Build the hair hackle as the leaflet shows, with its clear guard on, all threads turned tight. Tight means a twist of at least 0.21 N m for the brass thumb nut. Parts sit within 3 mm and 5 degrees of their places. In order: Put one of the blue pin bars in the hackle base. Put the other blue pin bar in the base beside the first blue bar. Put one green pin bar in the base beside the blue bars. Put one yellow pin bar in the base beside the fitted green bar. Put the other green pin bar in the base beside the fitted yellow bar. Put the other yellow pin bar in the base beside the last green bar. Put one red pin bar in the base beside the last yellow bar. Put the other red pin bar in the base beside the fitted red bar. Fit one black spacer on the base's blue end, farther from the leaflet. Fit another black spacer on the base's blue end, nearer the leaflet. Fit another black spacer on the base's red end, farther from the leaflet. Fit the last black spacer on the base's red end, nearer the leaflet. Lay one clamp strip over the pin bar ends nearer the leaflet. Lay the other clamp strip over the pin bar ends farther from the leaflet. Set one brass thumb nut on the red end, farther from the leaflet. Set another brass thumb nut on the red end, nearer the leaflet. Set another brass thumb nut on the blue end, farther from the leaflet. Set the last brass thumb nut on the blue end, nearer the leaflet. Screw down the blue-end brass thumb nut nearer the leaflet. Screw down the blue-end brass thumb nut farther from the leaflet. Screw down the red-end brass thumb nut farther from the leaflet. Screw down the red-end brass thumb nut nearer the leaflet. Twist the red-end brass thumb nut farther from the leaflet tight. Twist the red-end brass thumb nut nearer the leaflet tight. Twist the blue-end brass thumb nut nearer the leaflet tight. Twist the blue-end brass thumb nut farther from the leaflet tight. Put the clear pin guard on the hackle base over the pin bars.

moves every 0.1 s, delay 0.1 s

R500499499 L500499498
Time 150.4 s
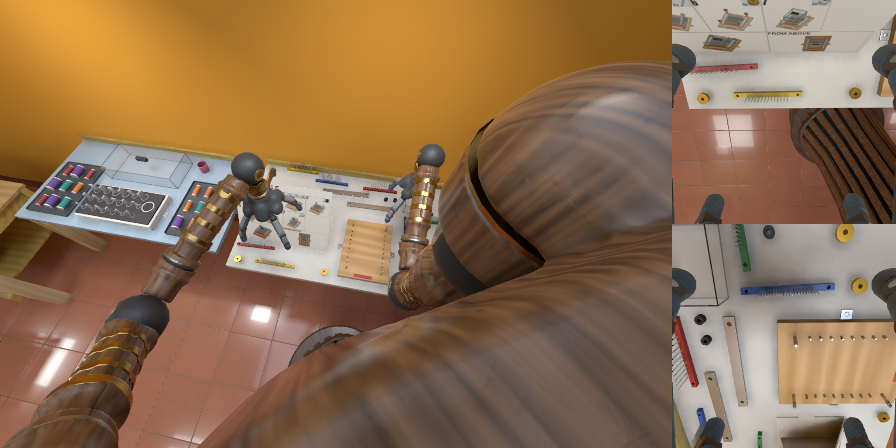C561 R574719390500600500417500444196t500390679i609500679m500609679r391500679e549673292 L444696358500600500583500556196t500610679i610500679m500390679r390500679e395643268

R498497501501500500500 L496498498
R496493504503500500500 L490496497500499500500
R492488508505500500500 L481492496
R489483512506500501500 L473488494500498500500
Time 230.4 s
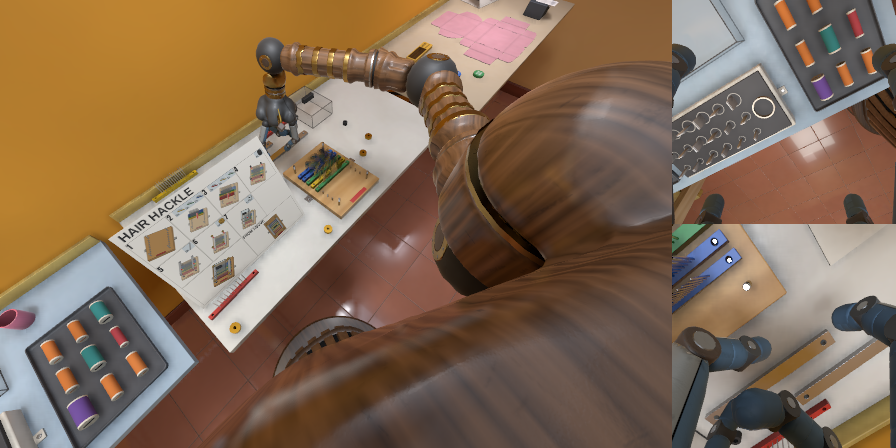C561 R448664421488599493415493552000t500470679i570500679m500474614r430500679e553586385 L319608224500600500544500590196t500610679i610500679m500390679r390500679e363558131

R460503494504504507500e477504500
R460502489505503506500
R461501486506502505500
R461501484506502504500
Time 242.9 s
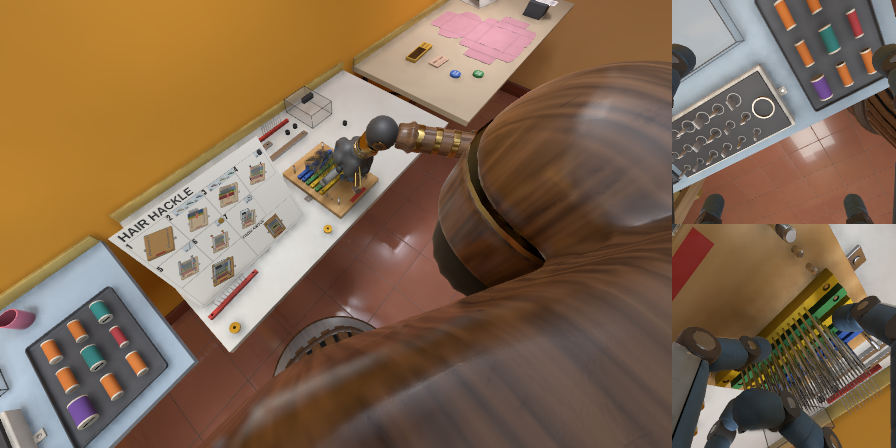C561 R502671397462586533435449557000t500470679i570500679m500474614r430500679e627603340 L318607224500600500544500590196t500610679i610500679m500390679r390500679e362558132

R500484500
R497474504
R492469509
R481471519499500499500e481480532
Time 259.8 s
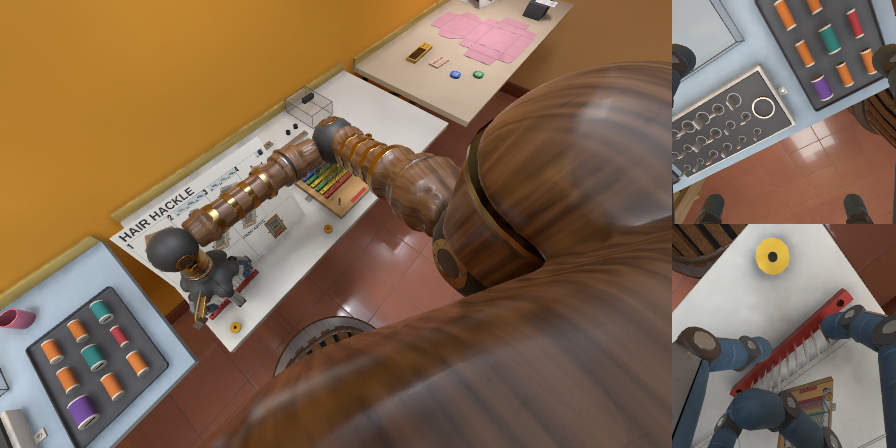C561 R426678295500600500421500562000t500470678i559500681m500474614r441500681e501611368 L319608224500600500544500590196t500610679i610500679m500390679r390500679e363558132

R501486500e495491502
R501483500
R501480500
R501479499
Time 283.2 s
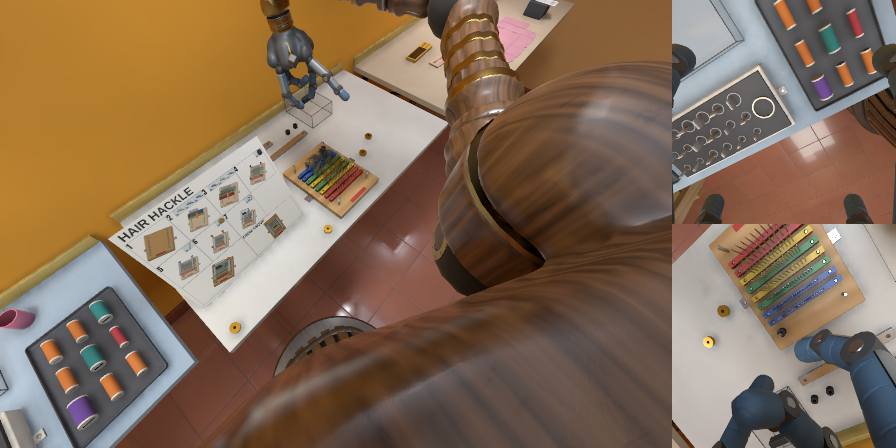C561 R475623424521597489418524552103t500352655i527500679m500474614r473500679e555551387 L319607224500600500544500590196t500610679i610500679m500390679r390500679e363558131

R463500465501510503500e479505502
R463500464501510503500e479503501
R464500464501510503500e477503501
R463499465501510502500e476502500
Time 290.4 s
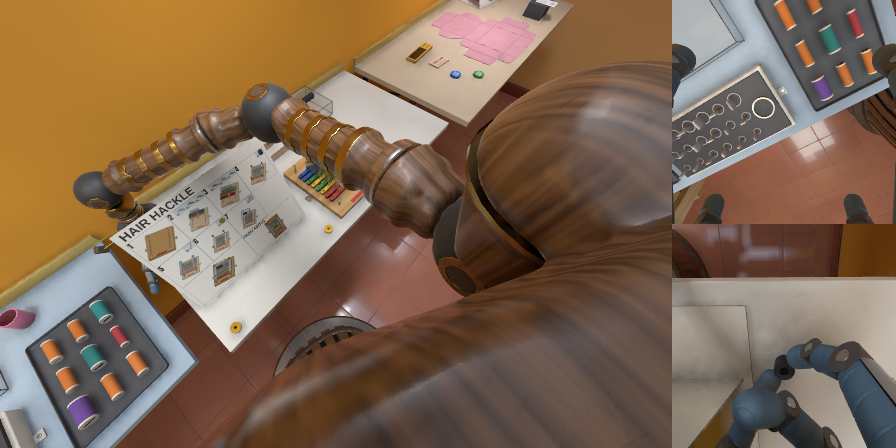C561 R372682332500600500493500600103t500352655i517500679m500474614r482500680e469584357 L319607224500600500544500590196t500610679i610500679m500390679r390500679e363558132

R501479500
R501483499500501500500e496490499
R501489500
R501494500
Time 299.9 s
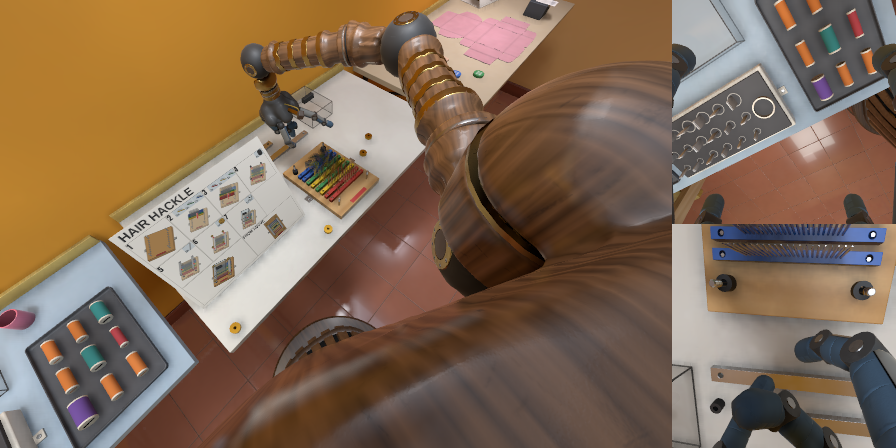C561 R460668432521598503403521486103t500352655i527500679m500474614r473500679e536568388 L319608224500600500544500590196t500610679i610500679m500390679r390500679e363558131

R499500517502483496500
R499500518502483497500
R499500518502483497500
R500499517503483497500e489497499
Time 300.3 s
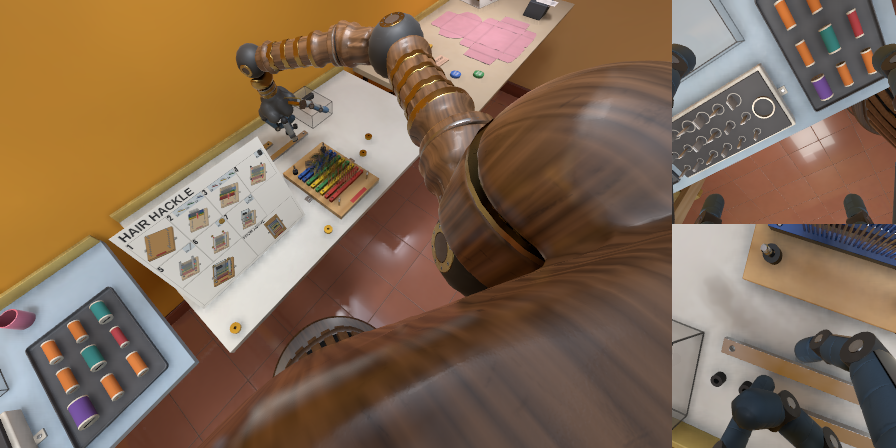C561 R459668441525596511412527461103t500352655i527500679m500474614r473500679e531569387 L319608224500600500544500590196t500610679i610500679m500390679r390500679e363558131

R500499517503483497500
R500499517503483497500
R499500517503483497500
R499499517503483497500
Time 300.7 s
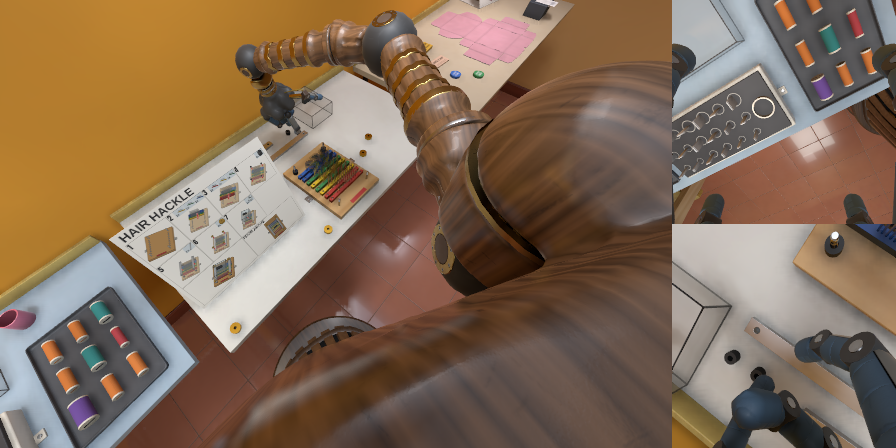C561 R459668449526594521427533440103t500352655i527500679m500474614r473500679e528568387 L319608224500600500544500590196t500610679i610500679m500390679r390500679e363558131

R500499517504483498500
R501499517504483498500e501498500
R501500517504483498500e501498500
R500499517504483498500e502500500
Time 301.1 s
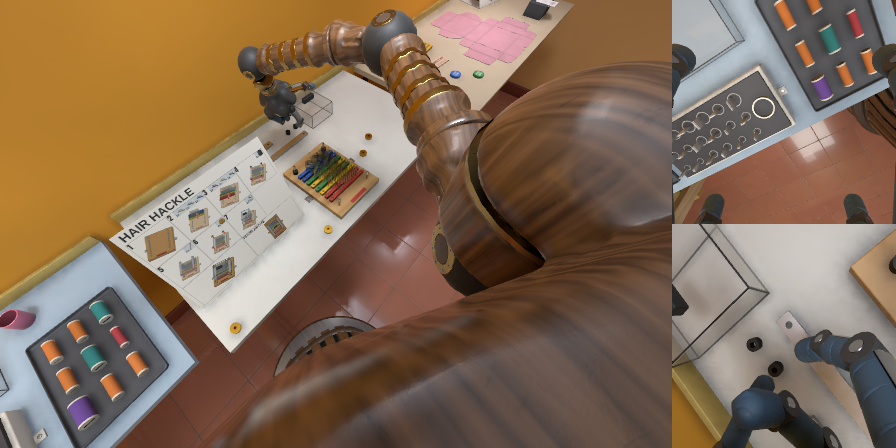C561 R458668458523592532447539425103t500352655i527500679m500474614r473500679e528567387 L319608224500600500544500590196t500610679i610500679m500390679r390500679e363558131

R501500517504483499500e504500501
R500500518504483499500e505499500
R501501517504483499500
R502504517505484500500
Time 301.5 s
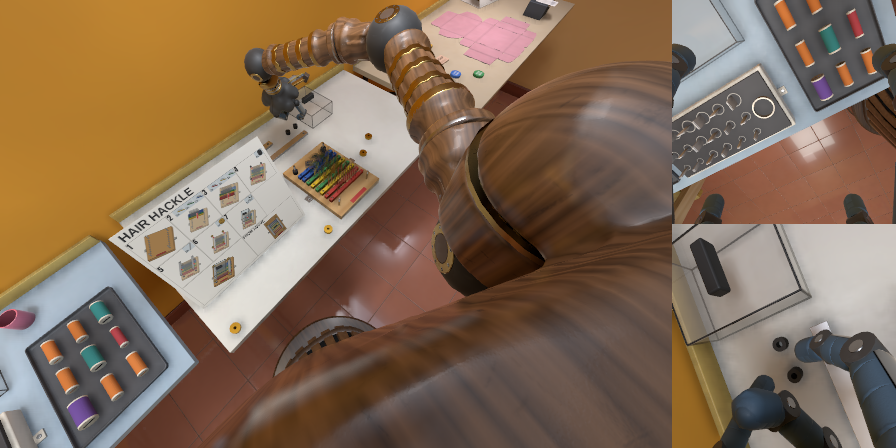C561 R457668466516589542470545416103t500352655i527500679m500474614r473500679e530566387 L319607224500600500544500590196t500610679i610500679m500390679r390500679e363558131

R502513514504487500500
R501520510503489500500
R501519506
R501513502501498501500
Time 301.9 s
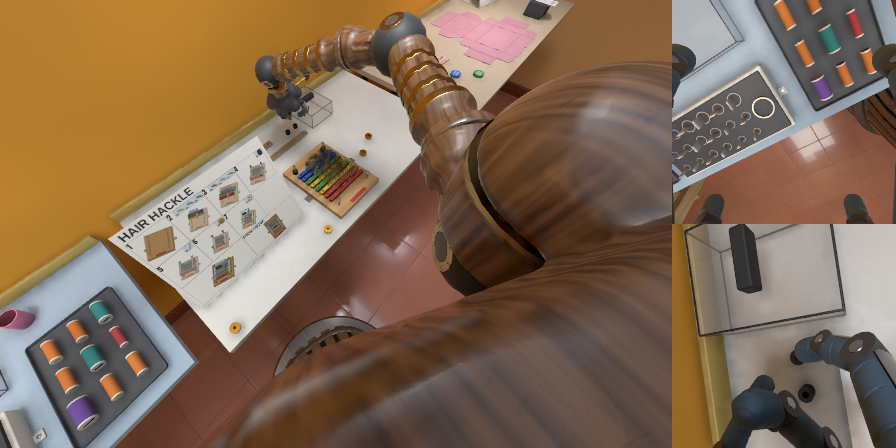C561 R456673473507587549489549414103t500352655i527500679m500474614r473500679e533569387 L319607224500600500544500590196t500610679i610500679m500390679r390500679e363558131

R501507499
hold
hold
hold
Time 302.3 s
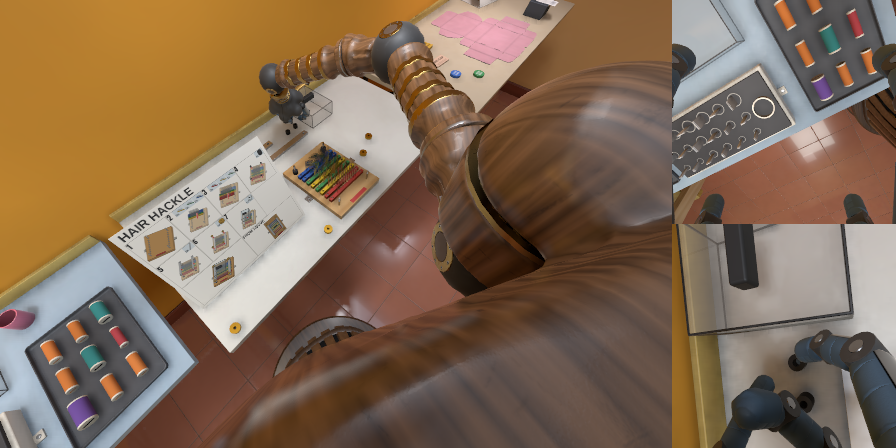C561 R456677473506587550490550414103t500352655i527500679m500474614r473500679e533572387 L319607224500600500544500590196t500610679i610500679m500390679r390500679e363558131

R501505500
R501512500
R501517499e490511498
R501519499
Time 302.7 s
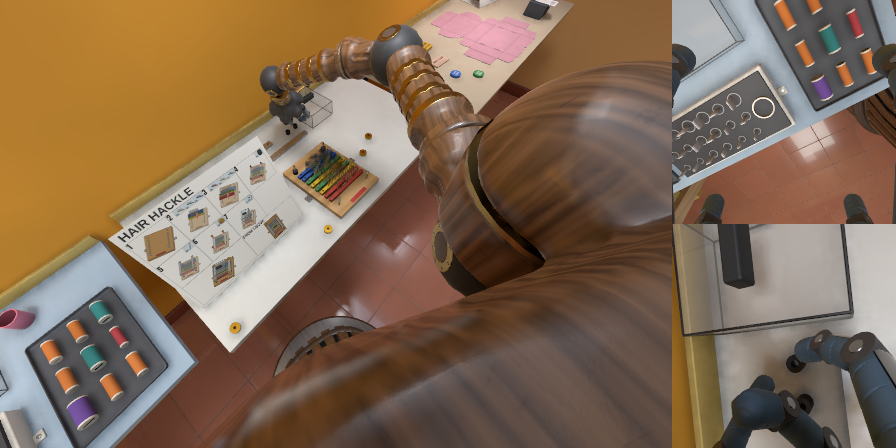C561 R456680473506587550490550414103t500352655i527500679m500474614r473500679e532574387 L319607224500600500544500590196t500610679i610500679m500390679r390500679e363558131

R501515499
R502510500
hold
hold
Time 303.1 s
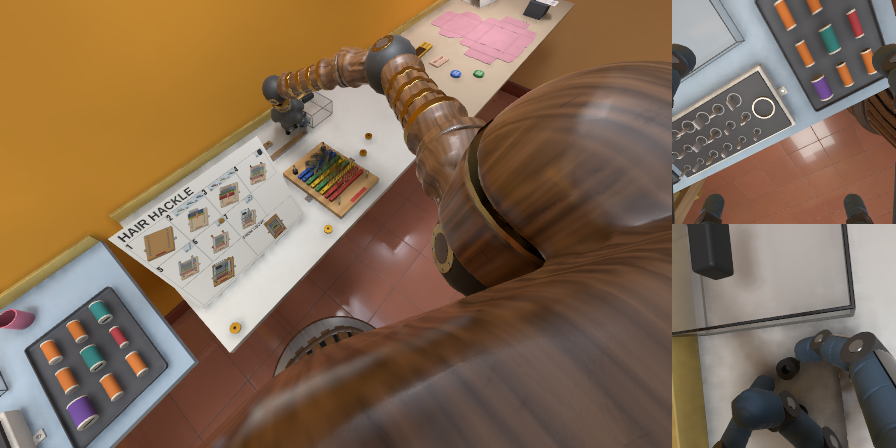C561 R456686473506587550490550414103t500352655i527500679m500474614r473500679e530578386 L319607224500600500544500590196t500610679i610500679m500390679r390500679e363558131

Rr499501500
Ri501501500
Ri493501500r507501500
hold
Rr506501500
R501501499i500501501r500501501
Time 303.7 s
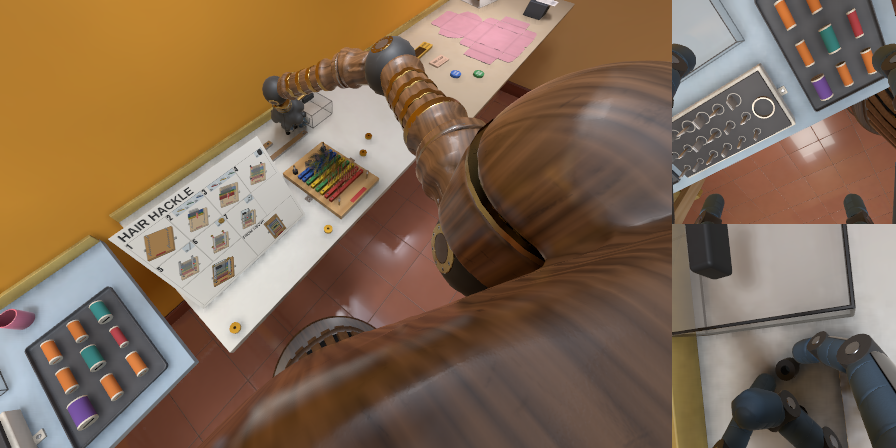C561 R456686474506586550490550414103t500352655i523500679m500474614r477500679e530578386 L319607224500600500544500590196t500610679i610500679m500390679r390500679e363558131

Ri504501502r495501502
Ri507501503r493501503
hold
hold
hold
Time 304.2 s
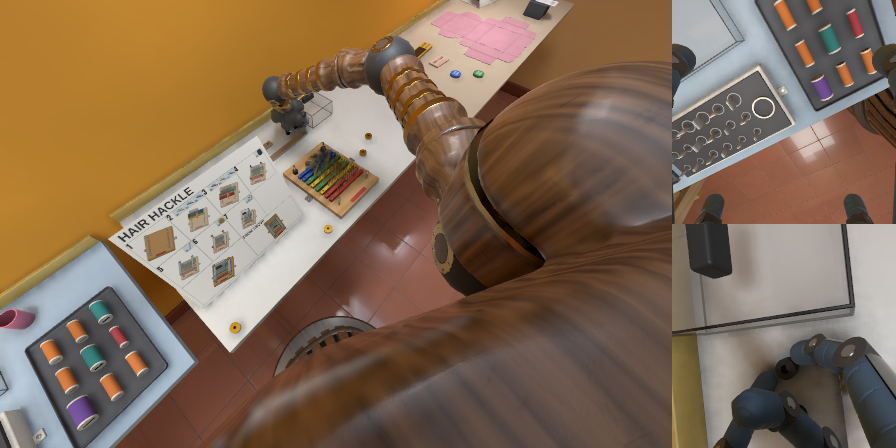C561 R456686474506586550490550414103t500352655i523499680m500474614r477499680e530578386 L319607224500600500544500590196t500610679i610500679m500390679r390500679e363558131

hold
R502501500
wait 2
Ri492501498r508501498
Ri491501498r509501498
Ri491502498
R501500499i491502498r509502498
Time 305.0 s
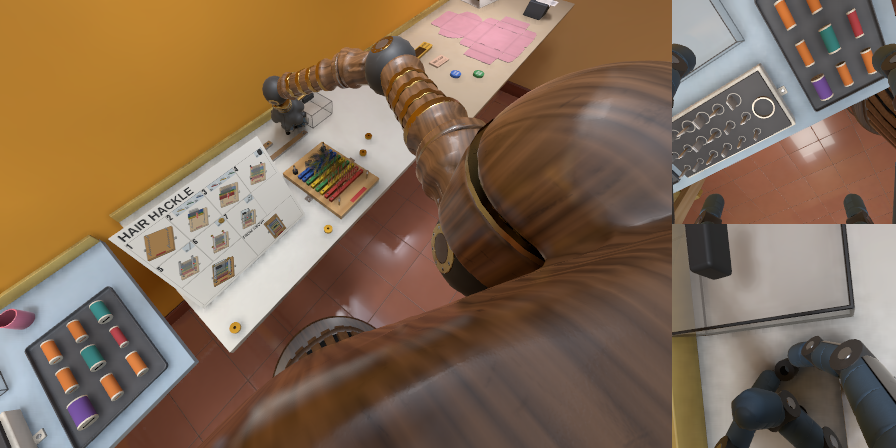C561 R456686474506587550490550414103t500352655i518499679m500474614r482500679e530578386 L319607224500600500544500590196t500610679i610500679m500390679r390500679e363558131

Ri491503497r509502497
Ri491503496r509502496
Ri493503495r508503495
Ri496503497r505502497
Ri498503497r503502497
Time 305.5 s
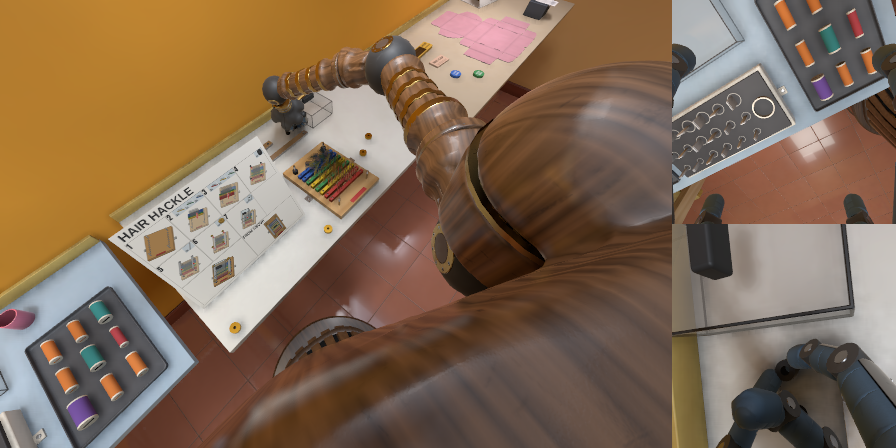C561 R456686473506586550490550414103t500352655i517501680m500474614r483501680e530578386 L319607224500600500544500590196t500610679i610500679m500390679r390500679e363558131

Ri498502498r501501498
Ri498501497r500501498
Ri497499498r501500498
R501499500i497498498r502499498
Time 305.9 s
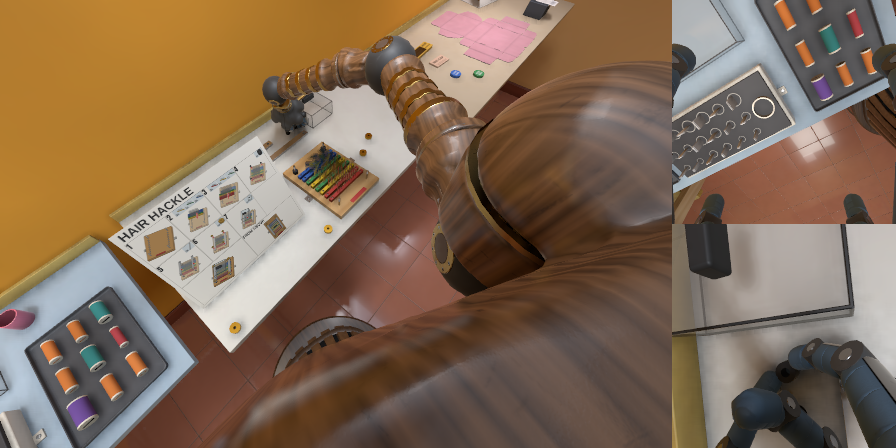C561 R456687473506587550490550414103t500352655i518501678m500474614r482501678e530578386 L319607224500600500544500590196t500610679i610500679m500390679r390500679e363558131

R501496500i496497500r503498499
R501491500i496497501r505498500
R502486500i495498500r507498500
R502482499i495500499
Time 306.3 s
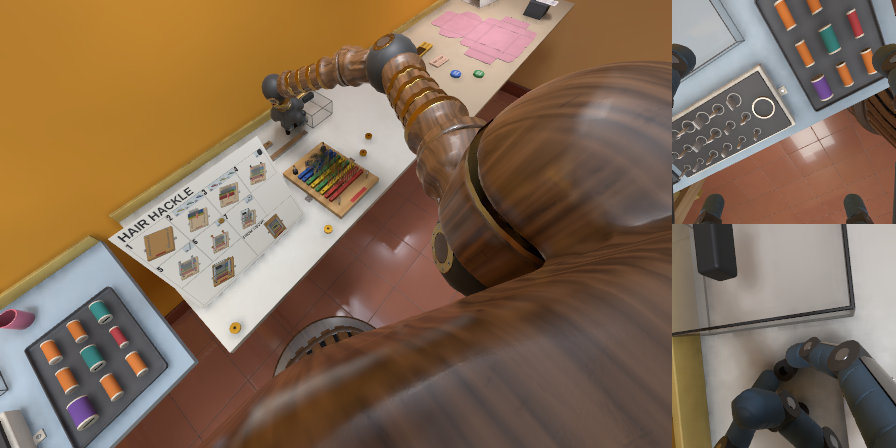C561 R456684473506587550490550414103t500352655i518498680m500474614r482499679e531577386 L319607224500600500544500590196t500610679i610500679m500390679r390500679e363558131

R501479500i495502498r507500498
R500479500i494504496r507502496e499488501
R501484500e497491501
R501489500e498495500
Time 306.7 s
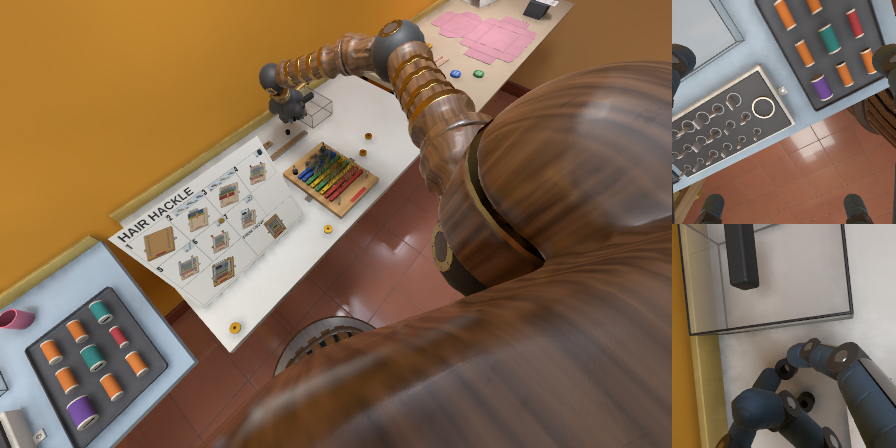C561 R456676473505586550490550414103t500352655i518500680m500474614r483500680e533571387 L319607224500600500544500590196t500610679i610500679m500390679r390500679e363558131

hold
hold
R502499499
hold
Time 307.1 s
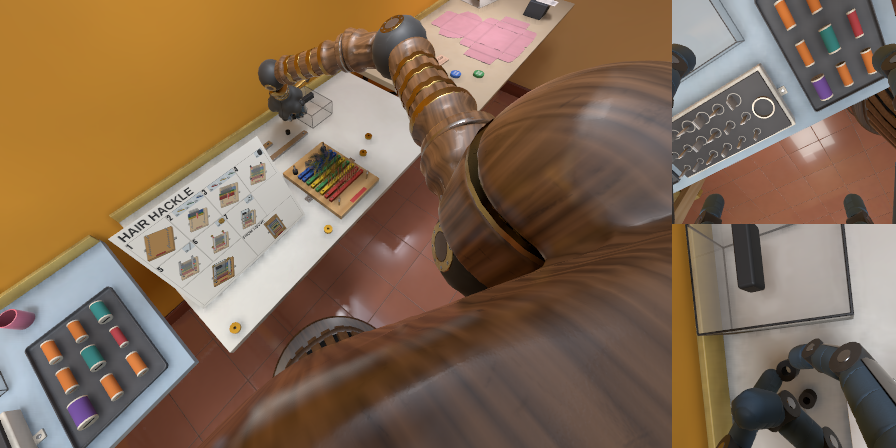C561 R456674473506587550490550414103t500352655i518502680m500474614r483500680e533569387 L319607224500600500544500590196t500610679i610500679m500390679r390500679e363558131

hold
R504495498500499500500
R509491494500498500500
R518489487500495500500
